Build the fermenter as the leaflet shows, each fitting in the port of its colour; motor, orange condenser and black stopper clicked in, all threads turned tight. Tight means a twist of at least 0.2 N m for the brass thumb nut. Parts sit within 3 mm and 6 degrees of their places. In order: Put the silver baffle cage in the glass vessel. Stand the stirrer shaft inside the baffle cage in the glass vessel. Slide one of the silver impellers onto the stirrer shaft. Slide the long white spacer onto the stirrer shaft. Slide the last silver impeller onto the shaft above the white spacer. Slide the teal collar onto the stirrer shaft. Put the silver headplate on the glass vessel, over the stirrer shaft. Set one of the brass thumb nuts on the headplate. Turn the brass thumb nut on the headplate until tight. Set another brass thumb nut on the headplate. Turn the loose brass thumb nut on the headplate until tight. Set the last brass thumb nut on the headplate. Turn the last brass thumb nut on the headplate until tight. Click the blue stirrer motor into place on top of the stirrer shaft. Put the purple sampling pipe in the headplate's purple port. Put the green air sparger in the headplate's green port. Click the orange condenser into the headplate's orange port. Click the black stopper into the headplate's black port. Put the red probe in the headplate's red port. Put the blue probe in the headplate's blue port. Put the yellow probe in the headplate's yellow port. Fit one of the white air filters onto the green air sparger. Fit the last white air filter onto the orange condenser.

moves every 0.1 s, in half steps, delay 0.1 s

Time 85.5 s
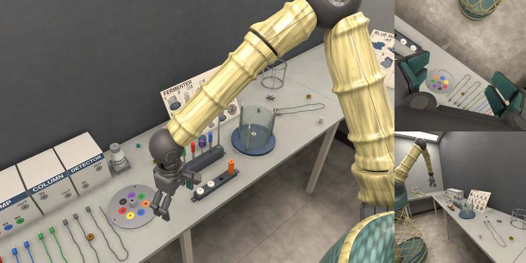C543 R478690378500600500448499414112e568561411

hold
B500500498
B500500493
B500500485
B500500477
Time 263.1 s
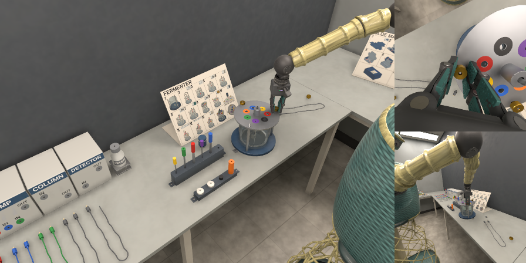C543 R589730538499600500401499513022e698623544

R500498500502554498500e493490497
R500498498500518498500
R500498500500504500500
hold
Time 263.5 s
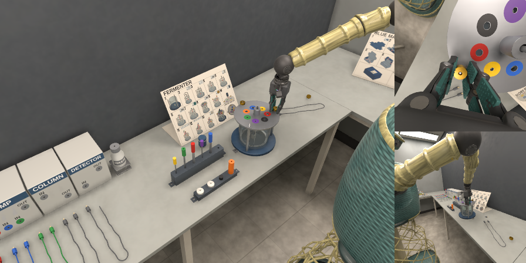C543 R589730538500600500416500554022e697621544

hold
R500498500500500500514
hold
hold
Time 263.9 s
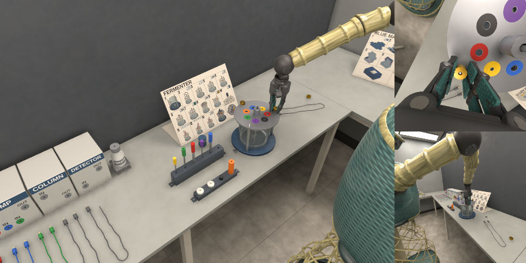C543 R589730538500600500416500554022e697621544

hold
R500498498500490500500
R498498498500450500500
R498500498500414500500e505516505
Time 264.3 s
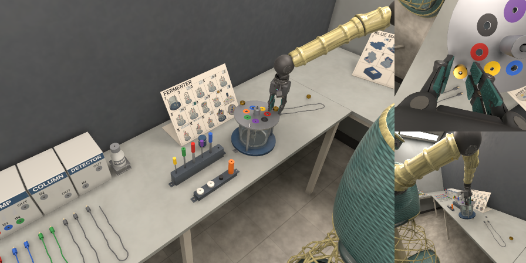C543 R589730538500600500414500552036e697621544

R500500498500400500500
R502500500500396500500e507518505
R500500498500396500500
R500500498500396500500e505518505
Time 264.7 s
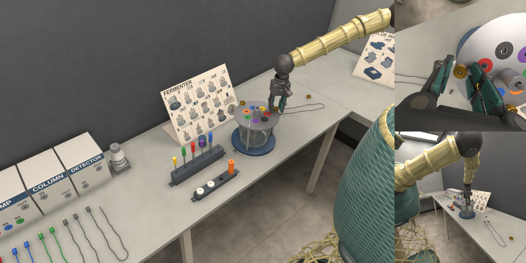C543 R589730538500600500401500483036e698624544

R500500498500396500500
R500500500500396500500e507518505
R500500500500398500500
R500500500500398500500e503514503
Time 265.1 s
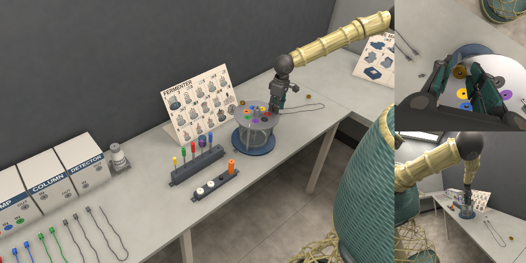C543 R589730538500600500443500418036e699627545

R498498498500396500500e503514503
R500500498500396500500e505514503
R500500498500398500500
R498498498500402500500e505512503
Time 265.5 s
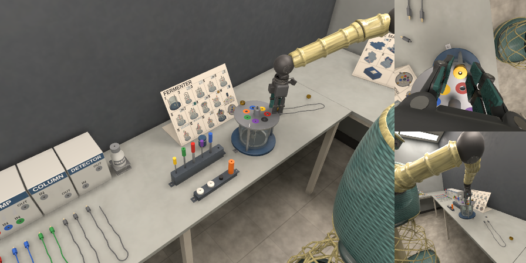C543 R589730538500600500519500402036e700630546

R498498498500402500500
R500502500500402500500e500512502
R500500500500402500500
R500500500500402500500e507512503
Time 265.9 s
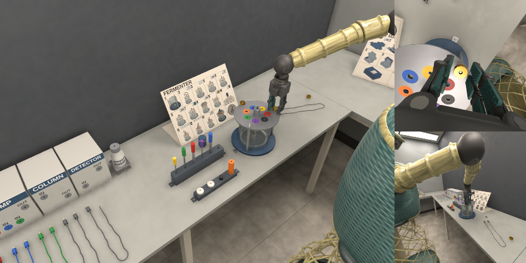C543 R588730538500600500581500441036e701632546

R500498498500400500500
R500500498500400500500e507512503
R500500498500402500500
R500500500500402500500e502510502
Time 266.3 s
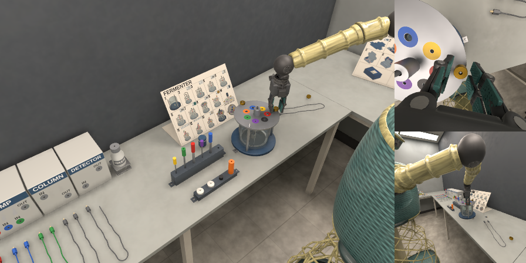C543 R589730538500600500599500513036e702635547

R500500500500428500500
R500500500500468500500
hold
R500498498500500500464
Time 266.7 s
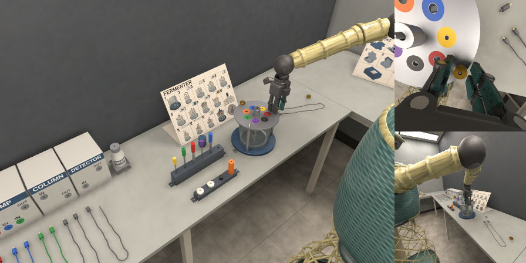C543 R589730538500600500580500560036e702636547

hold
hold
hold
hold
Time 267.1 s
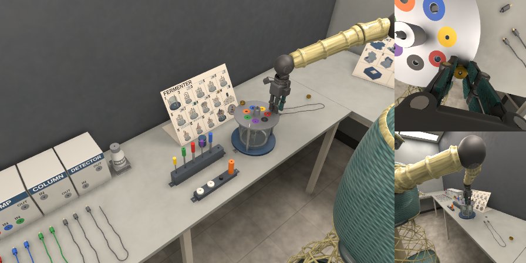C543 R589730538500600500580500560023e702636547

R498500498500526500500
R498500498500568500500e498500500
R498500498500592500500
R500500498500598500500e498492498
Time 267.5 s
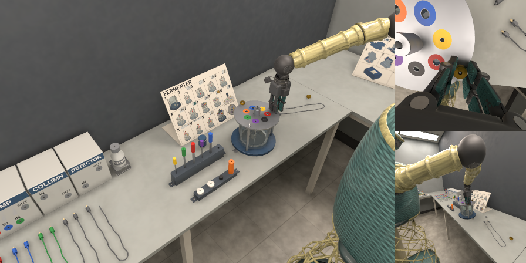C543 R589730538500600500592500540022e702635547

R500500498500600500500
R500500498500598500500e498494498
R500500498500598500500
R500500498500600500500e498492498
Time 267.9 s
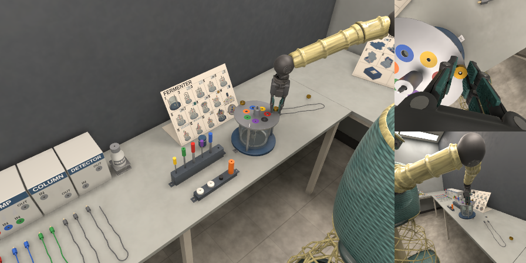C543 R589730538500600500594500466022e701633547

R500500498500600498500
R500500498500598498500e496492499
R500500498500598500500
R500500498500602500500e495490497
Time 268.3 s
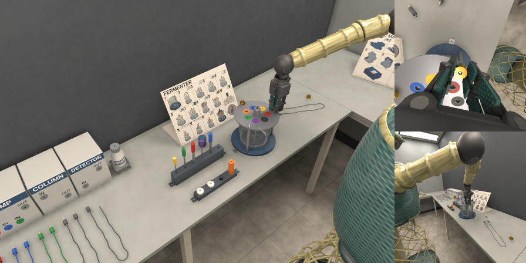C543 R589730538500600500545500411022e701631546

R500500498500604498500e496492499
R500500498500604498500
R500500498500602498500e493486497
R500500498500602498500e495490497
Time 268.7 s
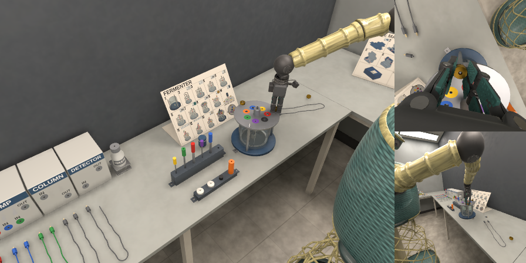C543 R589730538500600500469500405022e700628546

R500500498500604500500e495488497
R500500498500604500500e495488497
R500500498500604498500
R500498498500604498500e493484495
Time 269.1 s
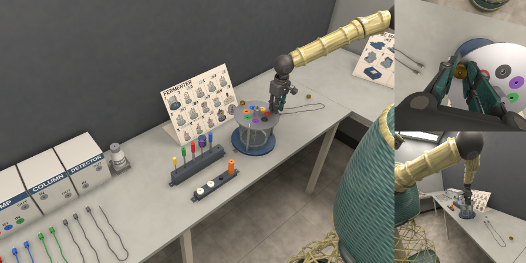C543 R589730538499600500411499455022e699626545

R500498498502604498500e495486497
R500498498502604498500
R500498498500594498500e493482495
R500498498500556500500
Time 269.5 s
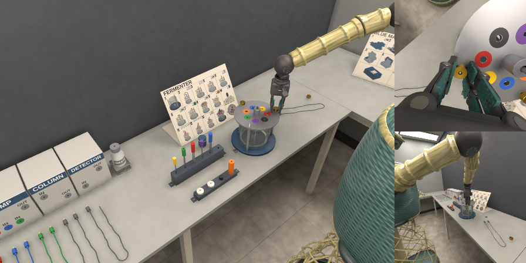C543 R589730538499600500405499532022e697622544

hold
hold
R500498498500500498513
hold
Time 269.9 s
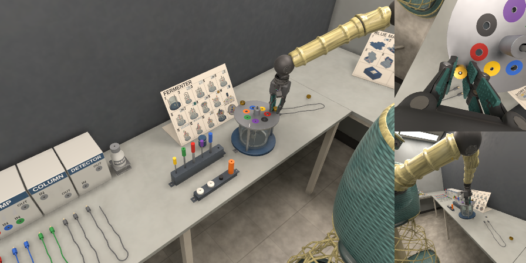C543 R589730538499600500416499554022e697621544

hold
R500498498500498500500
hold
hold
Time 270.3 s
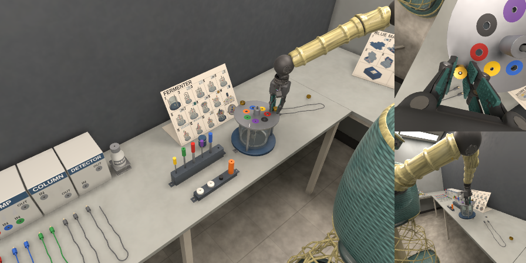C543 R589730538500600500416500554029e697621543

R498500500
R498500500500474500500
R500500500500430500500e507516505
R500500500500404500500
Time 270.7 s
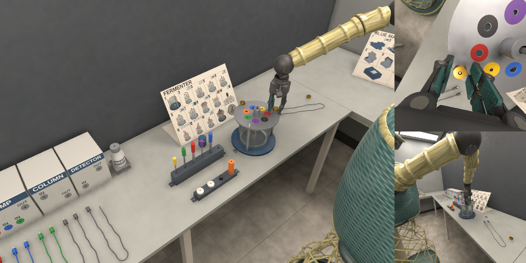C543 R588730538500600500412500547036e696621544

R500500500500398500500e507518505
R500500498500396500500
R500500498500396500500e505518505
R500498498500396500500
